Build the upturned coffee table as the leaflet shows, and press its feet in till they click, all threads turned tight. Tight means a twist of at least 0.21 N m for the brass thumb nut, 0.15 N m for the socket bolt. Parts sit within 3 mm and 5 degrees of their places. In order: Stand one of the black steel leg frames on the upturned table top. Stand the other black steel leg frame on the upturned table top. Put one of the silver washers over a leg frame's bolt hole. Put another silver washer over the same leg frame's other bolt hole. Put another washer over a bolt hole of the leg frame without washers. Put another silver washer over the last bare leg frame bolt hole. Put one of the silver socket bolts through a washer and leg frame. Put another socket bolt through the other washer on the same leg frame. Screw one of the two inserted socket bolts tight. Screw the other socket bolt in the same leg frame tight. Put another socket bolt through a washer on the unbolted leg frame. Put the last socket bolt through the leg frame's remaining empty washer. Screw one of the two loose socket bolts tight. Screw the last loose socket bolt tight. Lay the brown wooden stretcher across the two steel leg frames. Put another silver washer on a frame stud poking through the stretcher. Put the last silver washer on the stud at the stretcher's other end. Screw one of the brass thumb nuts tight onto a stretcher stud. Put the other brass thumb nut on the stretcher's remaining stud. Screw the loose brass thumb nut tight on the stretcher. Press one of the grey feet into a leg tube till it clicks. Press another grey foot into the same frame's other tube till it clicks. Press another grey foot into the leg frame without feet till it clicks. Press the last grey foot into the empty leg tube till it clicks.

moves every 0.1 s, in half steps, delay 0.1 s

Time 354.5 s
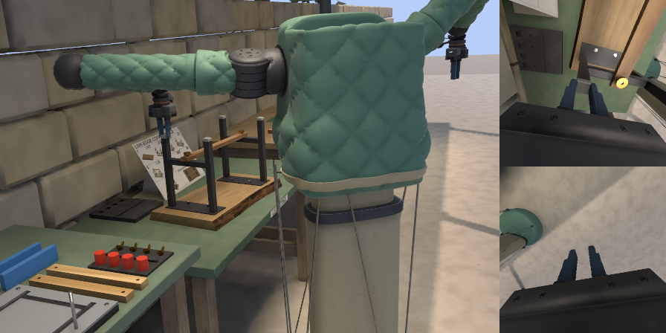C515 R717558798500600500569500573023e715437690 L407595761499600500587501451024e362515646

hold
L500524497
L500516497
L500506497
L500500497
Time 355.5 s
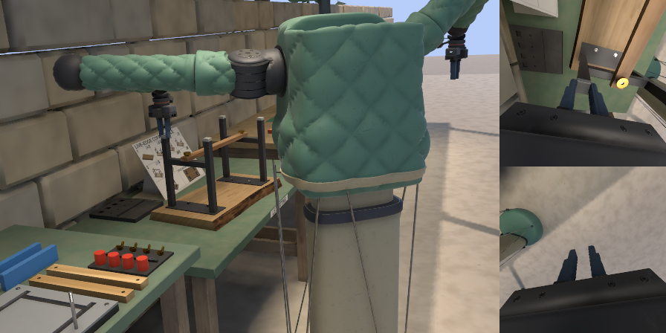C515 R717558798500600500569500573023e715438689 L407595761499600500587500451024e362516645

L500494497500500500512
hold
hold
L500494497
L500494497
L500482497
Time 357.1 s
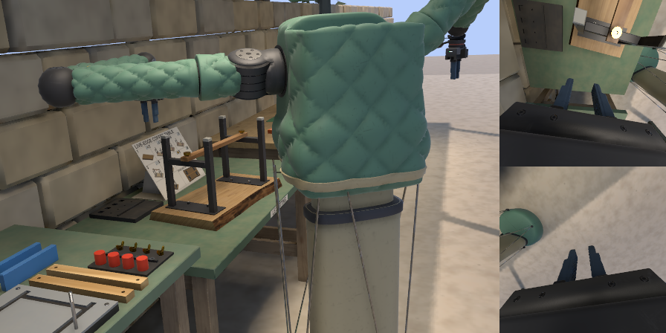C515 R717558798500600500569500573023e715438690 L398571728499600500587501451036e364526604

L474456403e524544412
L477470423e521540440
L486486448
L492496476
L497500492
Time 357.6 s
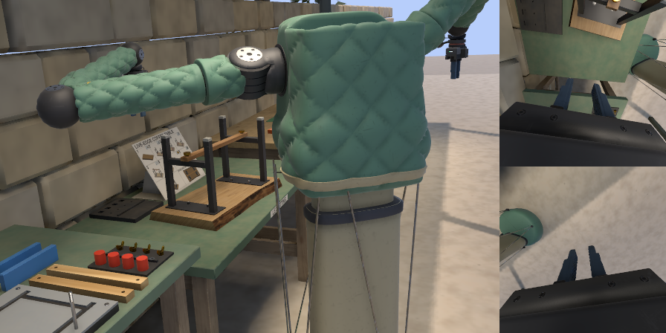C515 R717558798500600500569500573023e715437690 L393563709500600501587501451036e369534588

hold
hold
hold
hold
L501496496
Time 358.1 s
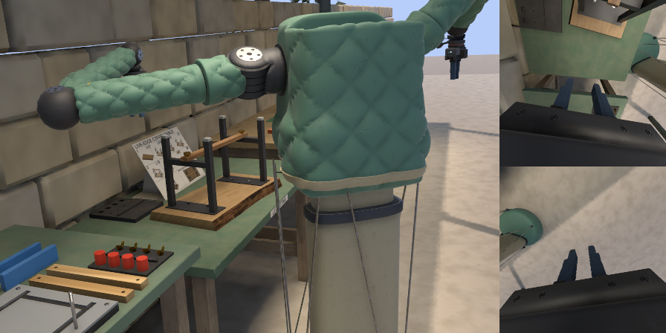C515 R716558799500600500569500573023e715437690 L393563708500600500587500451036e370535587

L501498496
hold
hold
hold
hold
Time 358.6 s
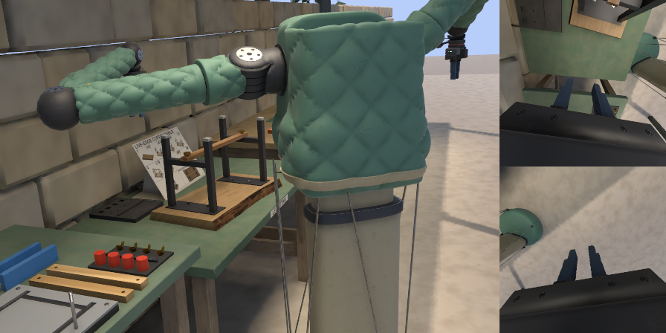C515 R716558799500600500569500573023e715437690 L393563708500600500587500451036e370535587

hold
hold
hold
hold
hold
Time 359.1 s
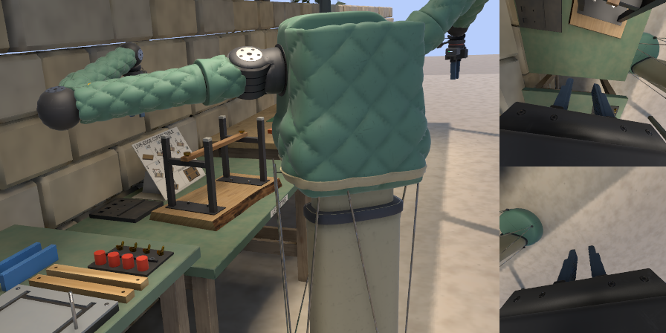C515 R717558798500600500569500573023e715437690 L393563708500600500587500451036e370535587

hold
hold
hold
hold
hold
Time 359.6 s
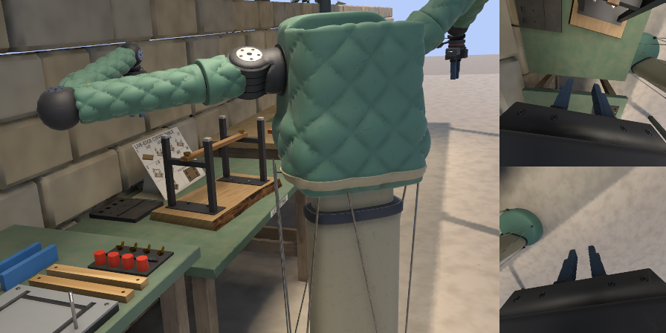C515 R717558798500600500569500573023e715437690 L393563708500600500587500451036e370535587

done
